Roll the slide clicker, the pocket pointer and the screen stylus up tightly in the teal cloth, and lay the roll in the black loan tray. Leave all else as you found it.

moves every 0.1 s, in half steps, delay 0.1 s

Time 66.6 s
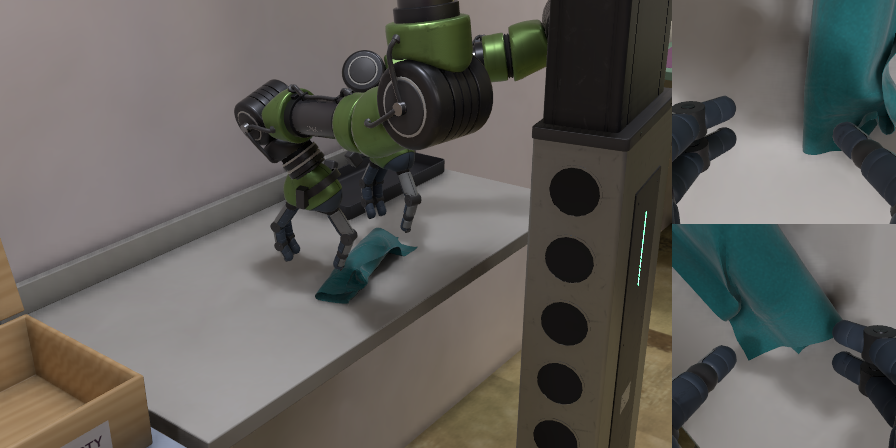C523 R519643596497600497444501583063t500459646i512540647m488540647e593565600 L487643560497599512590508457064t500542645i512461647m488461647e526566496

R472530514500444500500 L545516470486456491500
R483538508500462500500 L544520468486454491500
R493544504500480500500 L532528476490466492500
R499544501 L519534485
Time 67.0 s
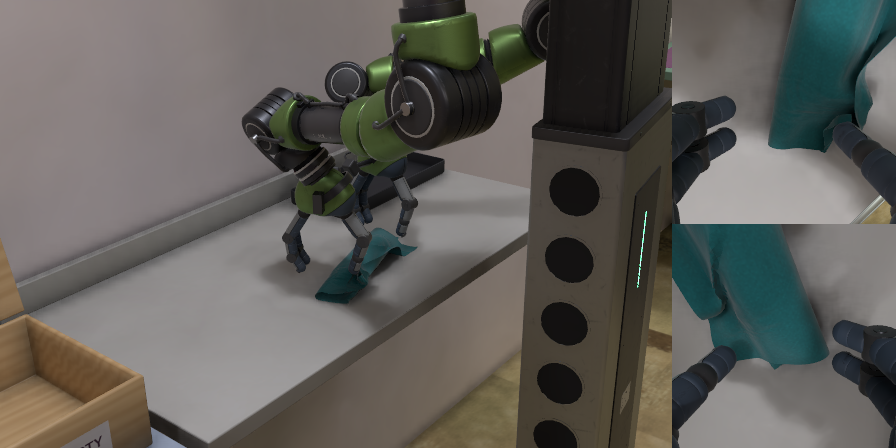C523 R515648598498600496424501565063t500459646i512540647m488540647e584567602 L493646556500600505597502476064t500542645i512461647m488461647e529565493

R501530501 L510540493
R503516500t500504500i500496500m500496500 L504538499t500496500i500504500m500504500
Rt500505500i500495500m500495500 L501528501t500495500i500505500m500505500
Rt500505500i500495500m500495500 L500514500500500500500t500495500i500505500m500505500
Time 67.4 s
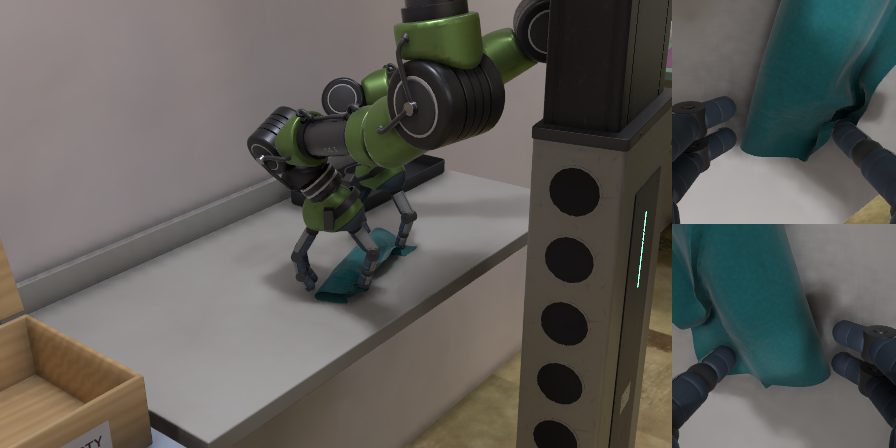C523 R514653598498600497422501562062t500460646i512539647m488539646e582567602 L495652554501600503599499485063t500541645i512461647m488461647e529565493

Rt500505500i500495500 Lt500495500i500505500m500505500
Rt500505500i500495500m500495500 Lt500495500i500505500m500505500
Rt500505500i500495500 Lt500495500i500505500m500505500
Rt500505500i500495500 Lt500495500i500505500
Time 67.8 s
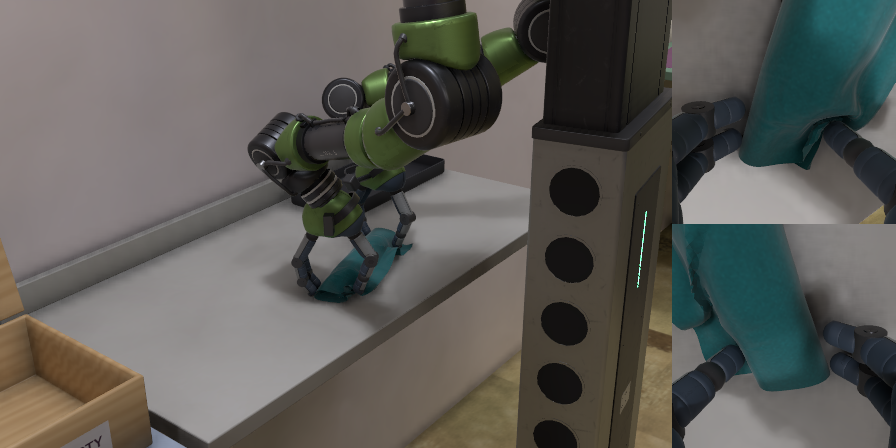C523 R514653598498600497422500562053t500466646i512533647m488538646e582567602 L495653554501600503599500485051t500535645i512467647m488465647e528565494

Rt500505500i500495500m500500501 Lt500495500i500506500m500505500
Rt500505500i500495500 Lt500495500i500506500m500505500
Rt500505500i500495500 Lt500495500i500506500m500501500
Rt500505500i500495500 Lt500495500i500506500m500499500
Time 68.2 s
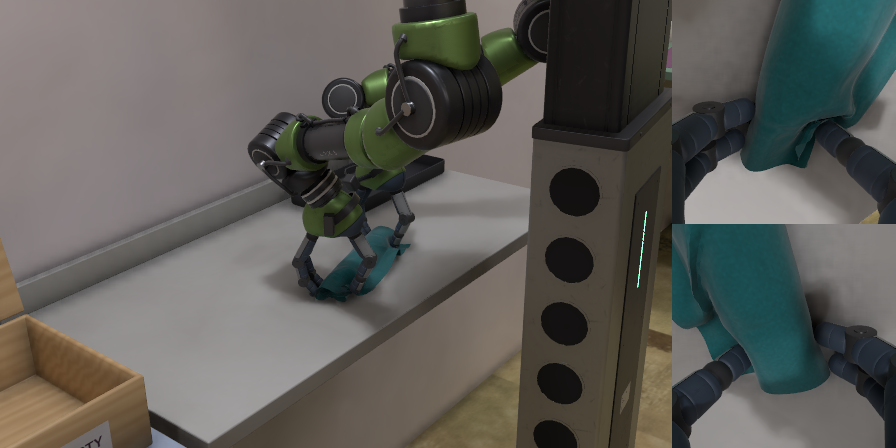C523 R514653598498600497422500562044t500471646i512527647m488537646e582567602 L495653554501600503599500485042t500529645i512474647m488467646e528565494

Rt500505500i500495500 Lt500495500i500506500
Rt500505500i500495500 Lt500495500i500506500
Rt500505500i500495500 Lt500495500i500506499
Rt500505500i500495500 Lt500495500i500506499
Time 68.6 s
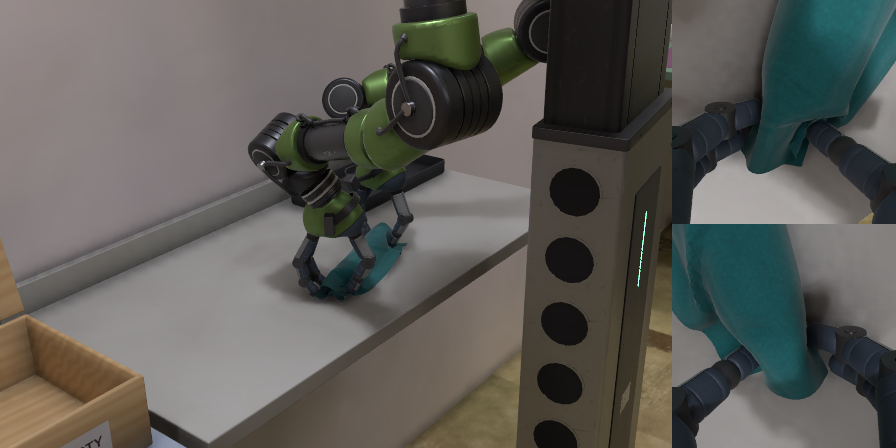C523 R514653598498600497422500562035t500477645i512521647m488537646e582567602 L495653554501600503599500485033t500523645i512480647m488466646e528565494

Rt500505500i500495500 Lt500496500i500505500
Rt500505500i500495500 Lt500496500i500504500
Rt500505500i500495500 Lt500496500i500504500
Rt500505500i500495500 Lt500496500i500505500
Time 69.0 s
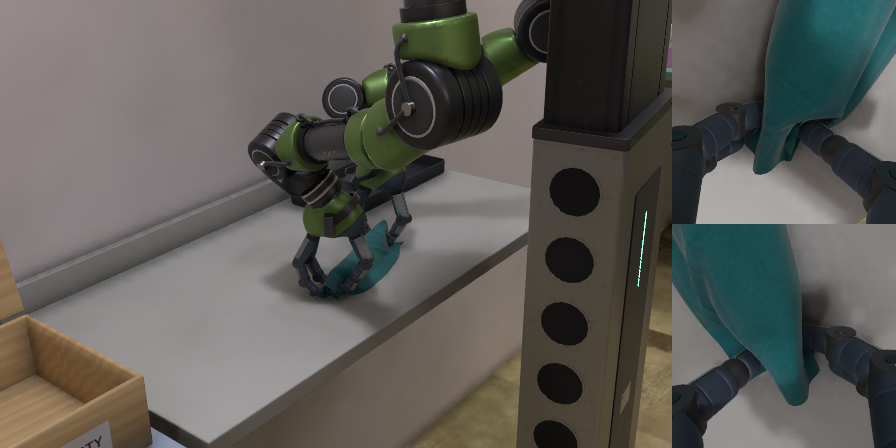C523 R514653598498600497422500562027t500482645i512516647m488537646e582567602 L495653554501600503599499485025t500519645i512486646m488466646e528565494

Rt500505500i500495500 Lt500496500i500505500
Rt500505500i500494500 Lt500496500i500505500
Rt500505500i500494500 Lt500496500i500505500
Rt500505500i500494499 Lt500496501i500505500
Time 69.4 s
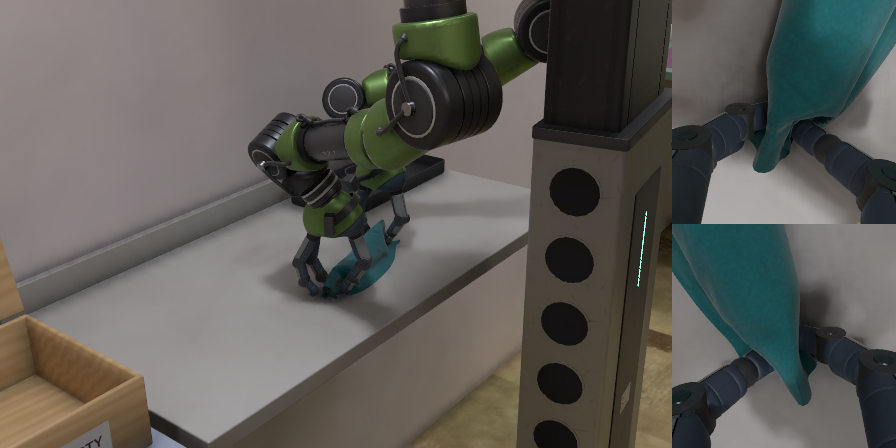C523 R514653598498600497422500562018t500489645i512510647m488537646e582567602 L495653554501600503599499485017t500513645i512491647m488466646e528565494

Rt500505500i500493499 Lt500496500i500506499
Rt500505500i500493499 Lt500495500i500507499
Rt500500499 Lt500497500
Rt500505498i500494498m500496500 L500504500t500492496i500508496m500506499
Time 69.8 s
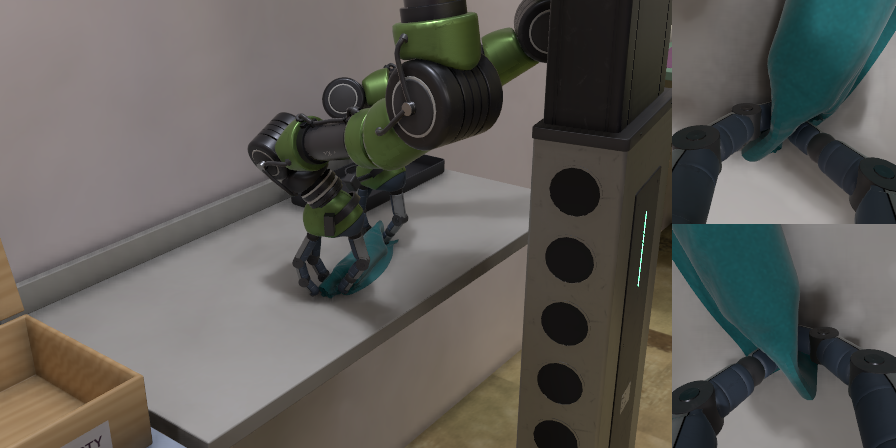C523 R514653598498600497422500562012t500493646i512507648m488538647e582567602 L495653554501600503599499485013t500510646i512494648m488466646e528565494

Rt500513493i500488494m500489498 Lt500484492i500514493m500514498
Rt500521489i500483491m500483497 Lt500478488i500519490m500518496
Rt500522488i500482490m500484497 Lt500480489m500513497
Ri500481491m500490498 Lt500480489
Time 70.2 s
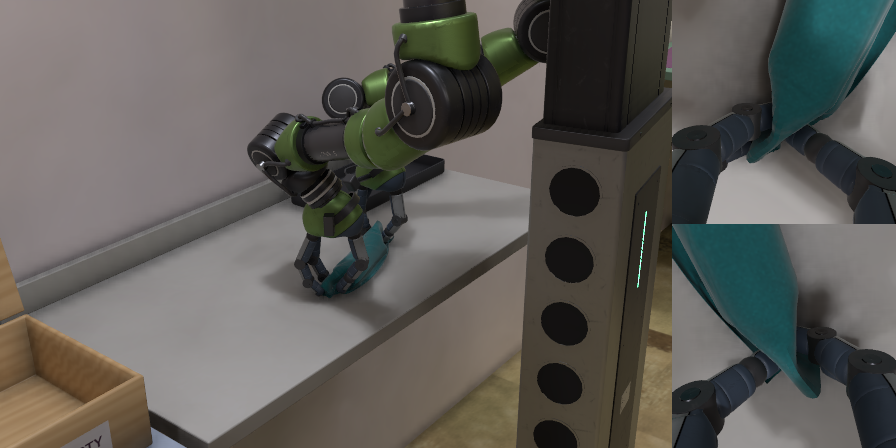C523 R514653598498600497422501562006t500495645i512506647m488528645e582567602 L495653554501600503599499485004t500507645i512494647m488478644e528565494

Rt500520489i500479491m500495499 Li500521491
Rt500520489 Lt500480490m500502500
hold
Rt500520489i500478490m500498500 Li500521490m500502500
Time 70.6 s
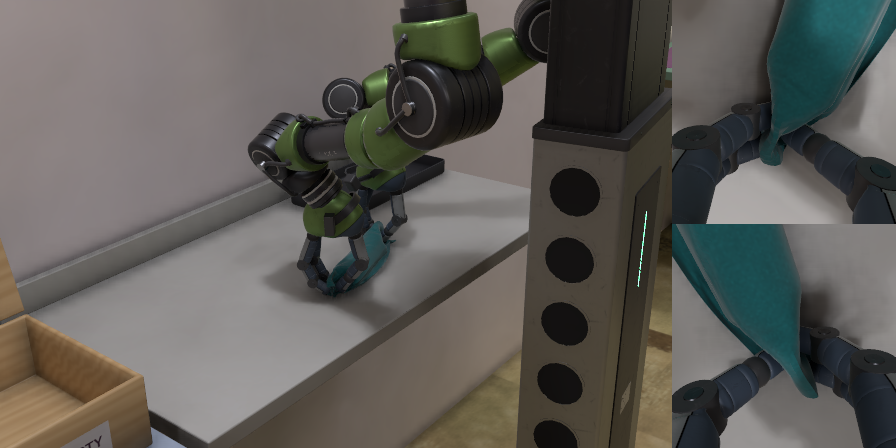C523 R514653598498600496422501562000t500497644i512507647m488519643e582567602 L495653554501600503599499485001t500507644i512494647m488484643e528565494

Ri500477490 Lt500480489i500522490
R500504500501502499500 Lt500479489
Rt500521489
Lm500502500
Ri500476490m500499500 Li500523490
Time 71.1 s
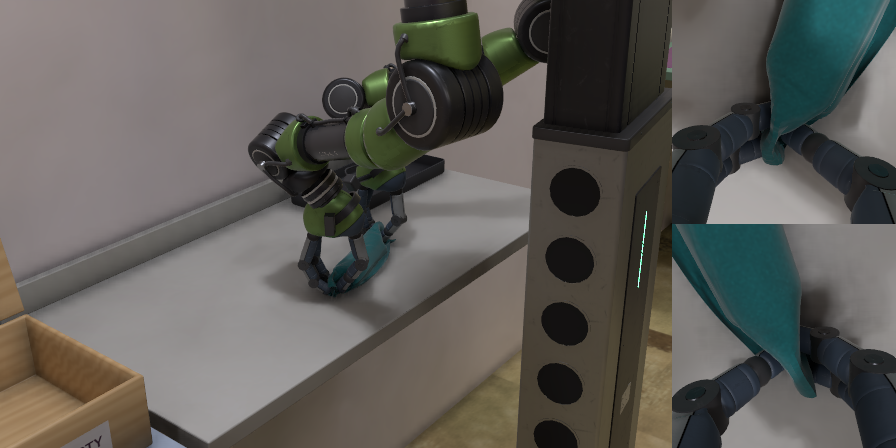C523 R515653598498600497422501563000t500497645i512508648m488517643e582567602 L495653554501600503599499485000t500506645i512493648m488485643e528565494

R501504501t500521488 L500502500m500502499
R501488504502500509500m500498499 L500486500504500507500m500502499
R504468507503502519500t500522487 L499466501509502516500i500523489
R509448513507506526500 L495446507515506522500t500480489m500502499
R517438519508512530500i500474488 L494436517519510526500m500503499
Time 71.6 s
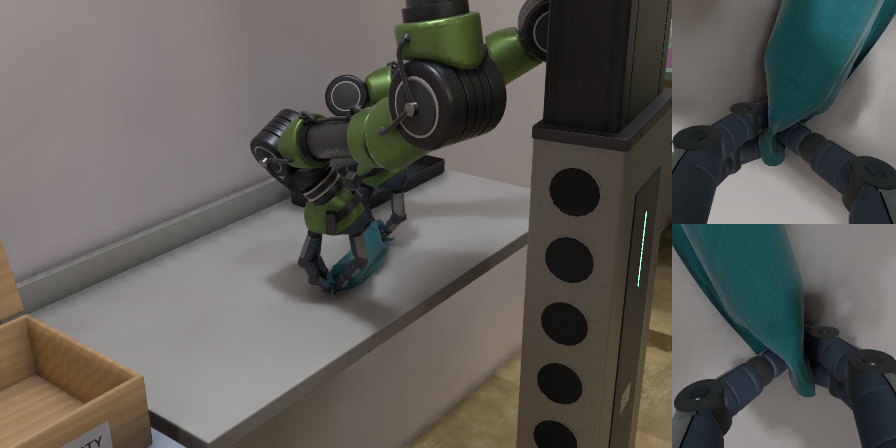C523 R514651598494600498422497563000t500499644i512509649m488516643e585567602 L495651554498600505599503484000t500504644i512492649m488485643e530564491

R524436527510520532500t500519489m500499500 L490436533521518527500
R528436534511528533500i500473487 L485438549521526527500
R531440543513532532500 L480442564522530524500
R529446547513534529500m500498500 L478448571520532522500t500481489
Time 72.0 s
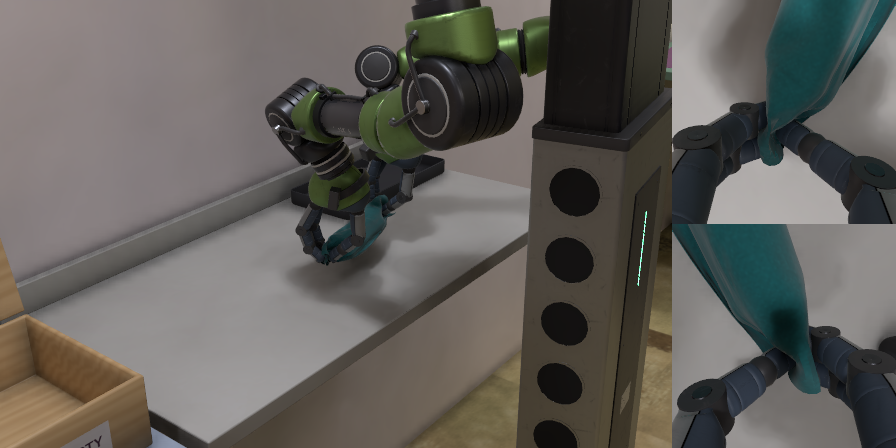C523 R517641602477597504430481569000t500501644i512510650m488516643e600564599 L493641559484597518595519477000t500504644i512492649m488485643e532562485

R521462535509526519500 L483462556515524516500
R513480520505516512500
L495492510504506504500
hold
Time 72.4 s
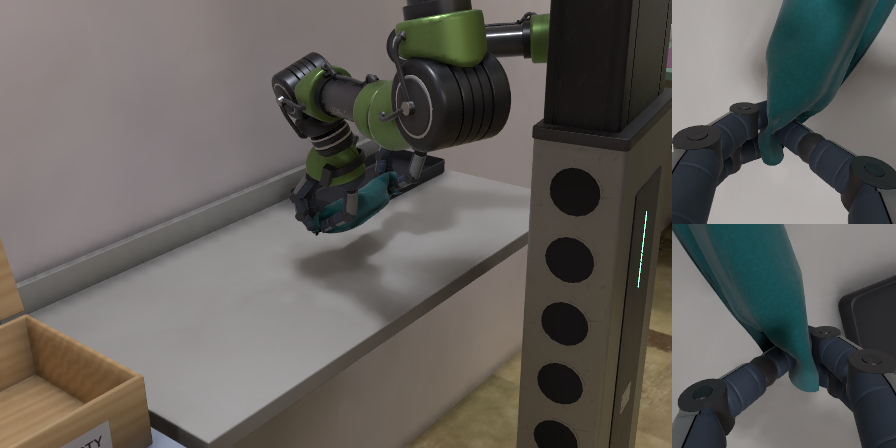C523 R520634608466593513445469577000t500501644i512510650m488515643e611559593 L490634569478593529589531466000t500503644i512491650m488485643e529563485

hold
L499500499
R503500527503500503500 L499500523503500503500
R505500580509500510500 L499500576511500509500
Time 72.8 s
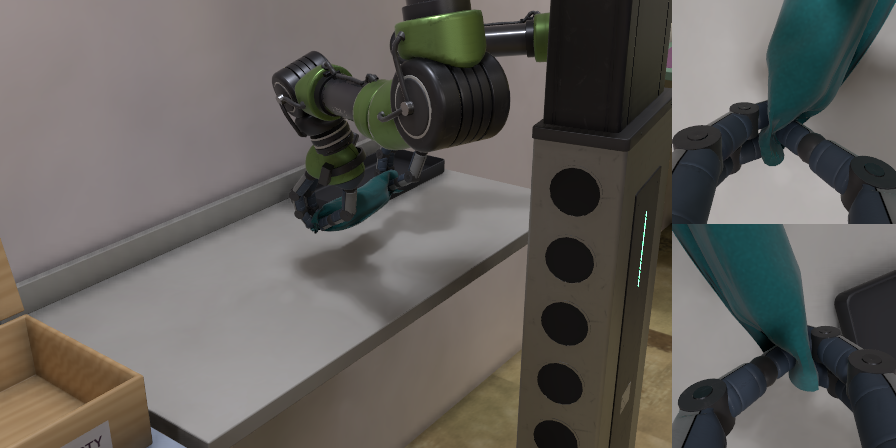C523 R520634609465593514446468578000t500501644i512510650m488515643e612559593 L490634570478593530588532465000t500503644i512491650m488485643e529563485

R507502629515502519500 L500500627516500515500
R508502660519502524500 L501502659522500518500
R510502672520504525500 L502502671523500520500
R510502675520504525500 L504502674526500520500
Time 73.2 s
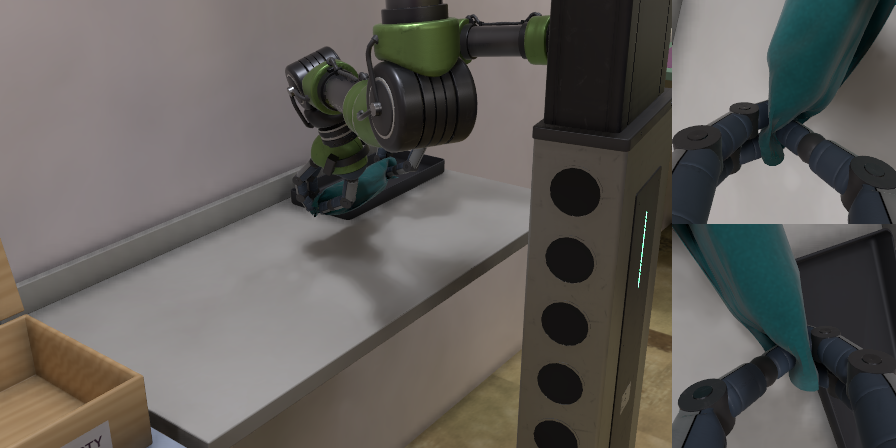C523 R520634629455587520450457575000t500501644i512510650m488515643e606559582 L490634590470587539585543469000t500503644i512491650m488485643e522565492

R513502675522504524500 L503500676526500520500
R511502676522502524500 L504500674526500520500
R511502676522502524500 L503500673526500520500
R510500675521502527500 L503500673526500520500
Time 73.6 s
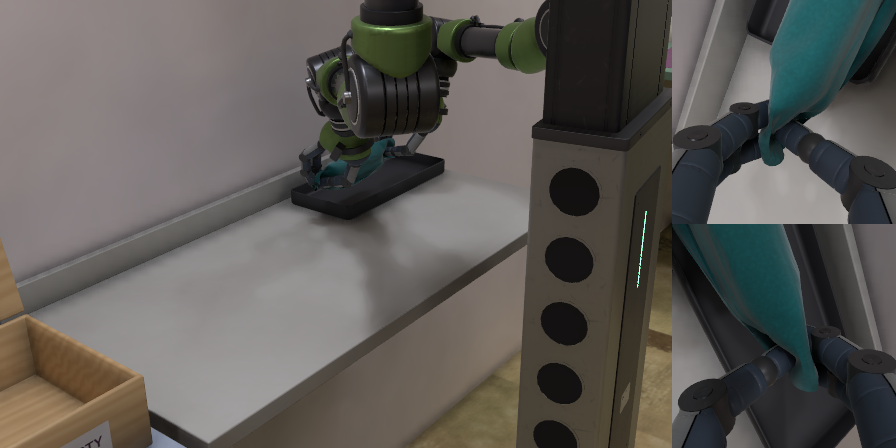C523 R521634659443577530459442570000t500501644i512510650m488515643e588563579 L490634620461577550579556476000t500503644i512491650m488485643e515567510

R509506665520504525500 L502506663524500521500
R506518643519504524500 L500516643523500520500
R502534606515502519500 L498532607520500517500
R498548564512502513500 L496548563515500511500
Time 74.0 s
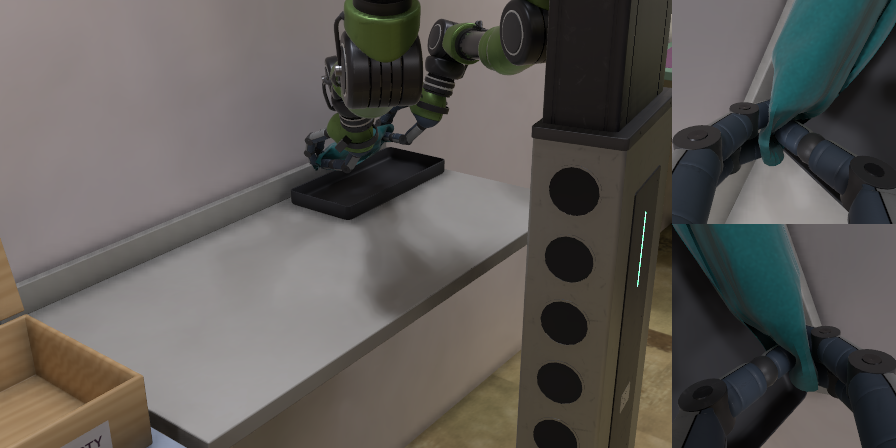C523 R522637685433564538469430564000t500501644i512510650m488515643e577567593 L490636647452564560572568485000t500503644i512491650m488485643e512565532

R500552527505502506500 L497554527507500505500
R504546502499502496500 L503550500497500497500i500526487
R511536488492500485500 L509542486488500489500
R515530481486500475500 L514534479478500482500
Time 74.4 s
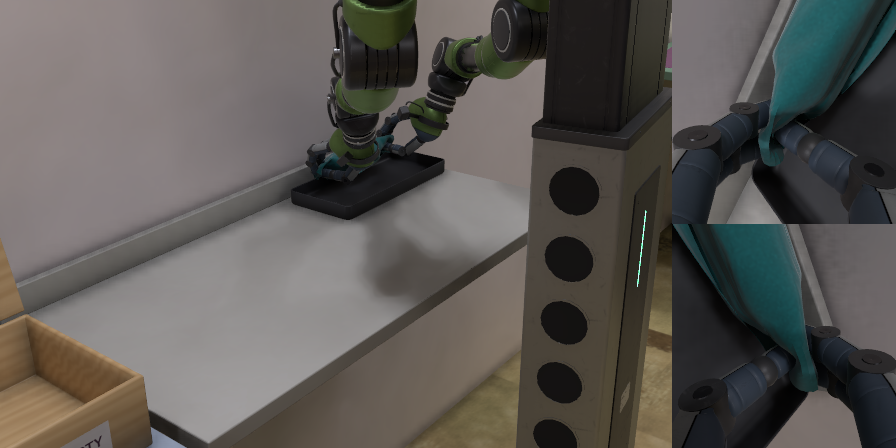C523 R522644691431561540471427562000t500501644i512510650m488515643e575567601 L490643654451561562570570487000t500503644i512491650m488485643e512561542

R519524480479500468500 L520526477471500475500
R524520478474500459500 L521522476465500467500
R525516477468500453500 L525518474458502463500
R524512476466498447500 L525514474453502457500
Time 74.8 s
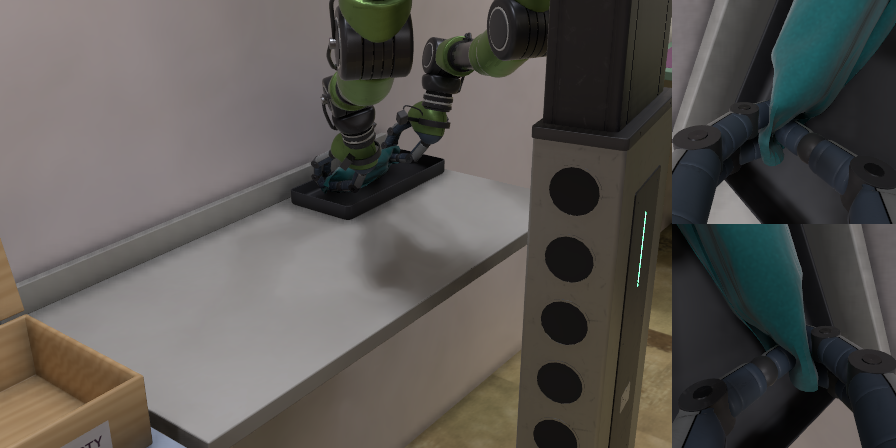C523 R526649688442575532460439569000t500501644i512510650m488515643e574567604 L493649650459575553578558478000t500503644i512491650m488485643e511559548

R521506478467498452500 L521506476457502461500
R513502485479500468500 L514502482470502473500
R508500490490500483500m500498499
hold
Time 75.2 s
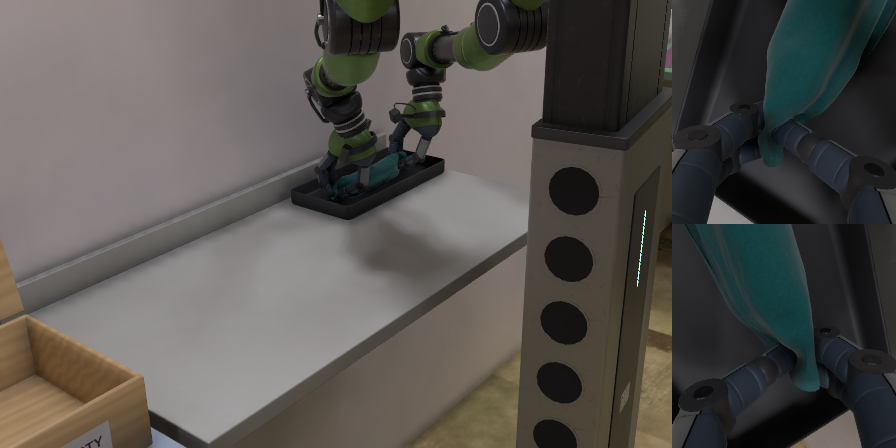C523 R530652685464592517447465577000t500501644i512510650m488515643e570567612 L497651647478592533588533466000t500503644i512491650m488485643e507553559

R500496494
hold
hold
Rt500516490i500474487m500499500 Lt500483491i500524488
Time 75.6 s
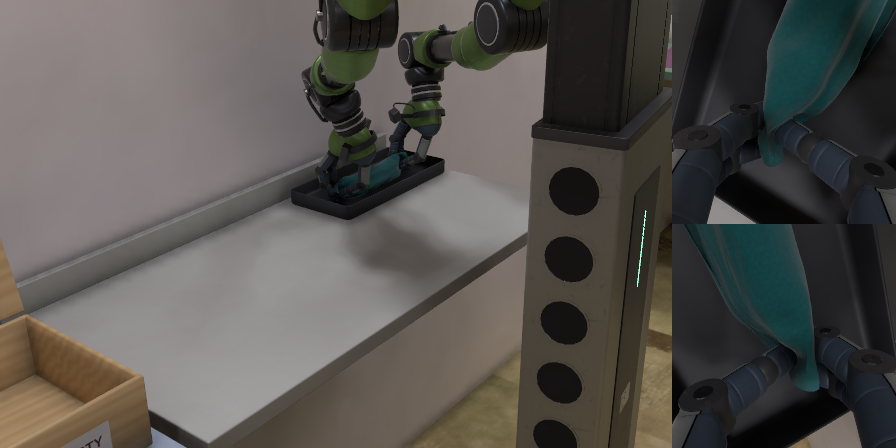C523 R530652684466593516446467577000t500501644i512510650m488515643e570567613 L498651647479593532588531465000t500503644i512491650m488485643e506552560

Rt500503496i500486492m500503501 Lt500495496i500512493m500498501
Rt500483501i500505496m500508503 Lt500514501i500493497m500492503
Rt500475502i500514497m500511503 Lt500524502i500483497m500489503
Rt500471502i500519498 Lt500525502i500480498m500490502
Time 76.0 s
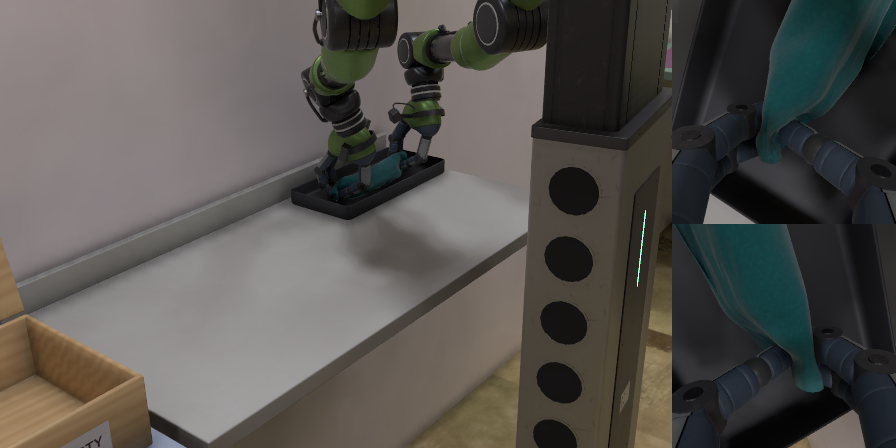C523 R530652685466593516446467577005t500493644i512511647m488520645e570567613 L498652647479593531588531465008t500510644i512489647m488480645e506552561

Ri500514500 Lt500520501i500486499m500494501
Rt500483501 Lt500516501i500494500
Rt500486502i500502500 Lt500514501i500499500m500499500
R502498493t500481502i500505500m500506500 L502498493t500519501i500495500m500494500
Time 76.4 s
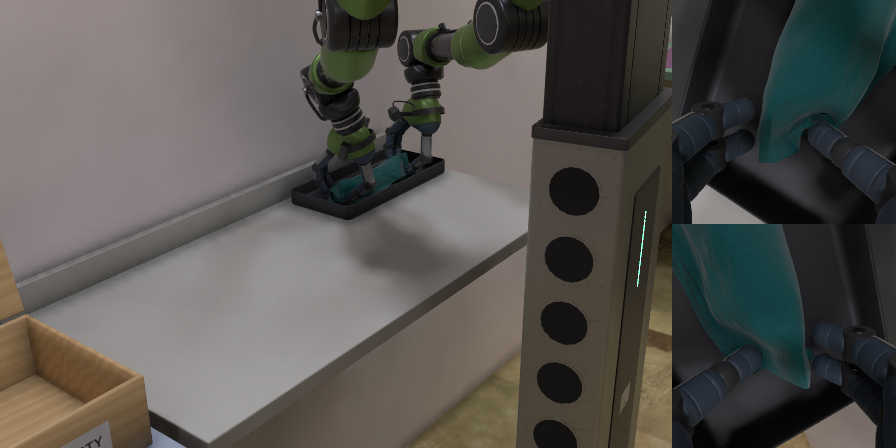C523 R530651685466593516446467577033t500477643i512527647m488526646e570567613 L497651647479593532588531465034t500525644i512473646m488473646e506552560

R509480498t500479502i500506500m500507500 L498478486t500520501i500494500
R521458497t500479501 L494458470t500519501
R539440489t500485501 L491442446t500512501
R561426472t500501500m500501500 L491432416t500496501
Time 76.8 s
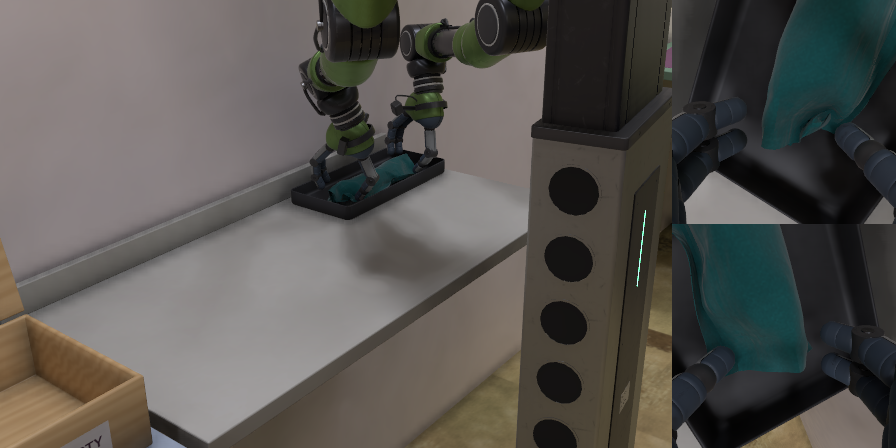C523 R531648685466593516446467577057t500458645i512532647m488532646e570567612 L497648645480593531588531465058t500543645i512468646m488468646e507555556

R590422445t500510500 L493434376t500489501
R613422422503500500500t500511500 L495438345t500489500
R628422408507502502500t500507500 L497444327
R619430414510502502500 L496444320
